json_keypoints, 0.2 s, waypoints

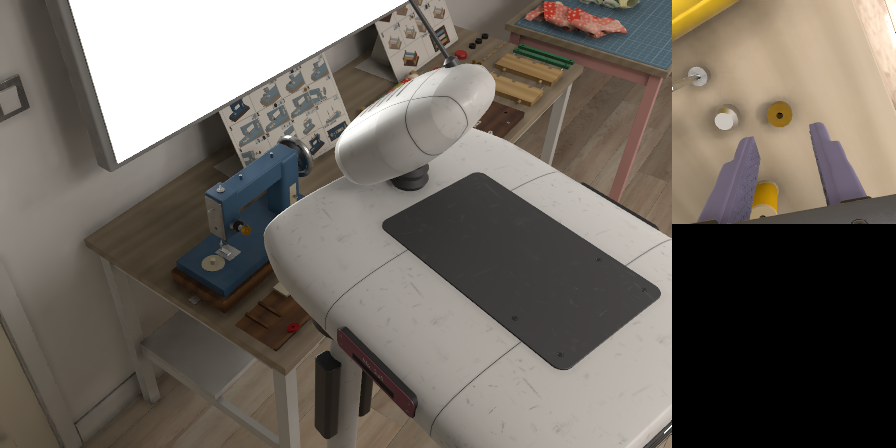R 695 -476 80, 0 -3 -100, -100 -1 0, 39. Base. Camera -362 543 1266, 59 -46 -66, -62 -79 0
{"arm": {"points": [694.9, -472.2, 199.6, 724.2, -476.0, 79.7, 665.6, -476.3, 79.7]}, "base": [0.0, 0.0, 0.000]}

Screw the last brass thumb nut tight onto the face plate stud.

{"arm": {"points": [698.3, -478.1, 189.2, 727.9, -478.0, 69.2, 669.3, -478.0, 69.1]}, "base": [-0.1, 0.2, 0.000]}
